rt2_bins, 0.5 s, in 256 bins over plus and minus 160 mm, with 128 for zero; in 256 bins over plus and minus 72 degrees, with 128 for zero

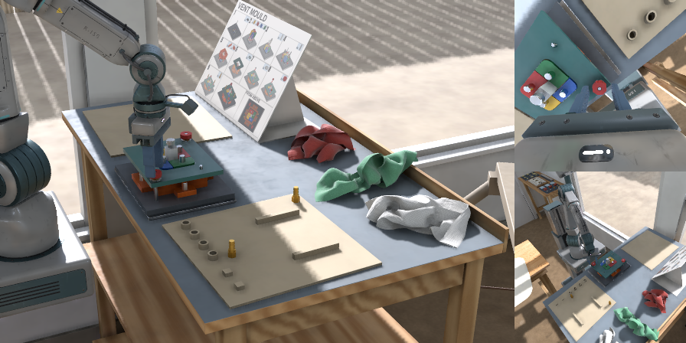R 339 -40 950, 0 0 -100, -60 -80 0, 42. Base. Camera -125 -1539 1674, 38 82 -43, 91 -43 0

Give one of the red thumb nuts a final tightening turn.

0 128 128 122 128 128 128 250 128 128 128
